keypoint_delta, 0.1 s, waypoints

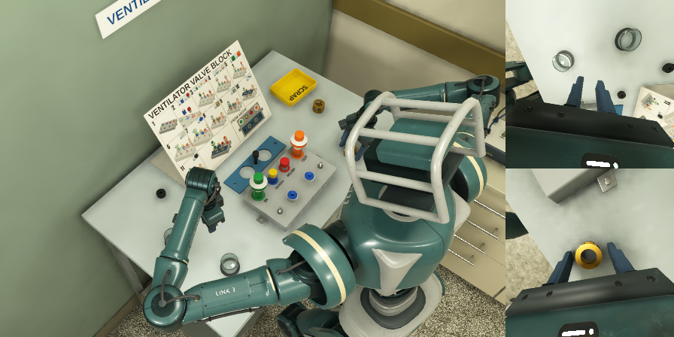R 321 1280 974, -21 97 -14, -59 -1 81, 64. L -126 1145 623, 0 100 0, -55 0 83, 24. Base. Camera 1299, 0 82 58, 100 1 0

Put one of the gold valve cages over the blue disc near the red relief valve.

R500499500486500520514501480 L500500501501500498501500498 B500500500
